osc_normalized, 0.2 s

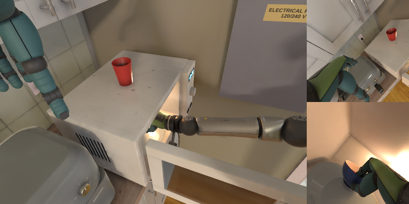R 708 315 55, 51 47 -72, 53 49 70, 10, tips 16 22 124, 21 47 125, 4 47 122, -13 50 121, -27 59 109. L 433 493 502, 0 0 -100, -91 -42 0, 96, tips 15 12 123, 21 -106 124, 4 -106 125, -13 -107 122, -28 -104 102. Camera 200 422 630, 71 -26 -65, -41 -91 -8

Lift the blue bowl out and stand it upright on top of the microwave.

[0.000, 0.000, 0.000, 0.000, 0.000, 0.000, 0.26, -0.003, -0.046, 0.000, 0.001, 0.090, 0.003, -0.001, 0.081, 0.009, 0.000, 0.094, 0.003, 0.001, 0.039, 0.002, 0.000, 0.000, 0.000, 0.000, 0.000, 0.000, -1.00, 0.000, 0.000, 0.000, 0.000, 0.000, 0.000, 0.000, 0.000, 0.000, 0.000, 0.000, 0.000, 0.000, 0.000, 0.000]
